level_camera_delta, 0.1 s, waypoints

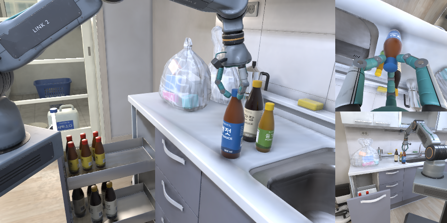R 211 210 751, 17 99 5, -26 0 96, 29, tips 0 -22 146, 19 11 146, -21 12 147. Camera 1285, 0 34 94, 100 -1 0

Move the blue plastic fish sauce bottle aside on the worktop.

R502496500500500500532t500480500i517510501m483510499
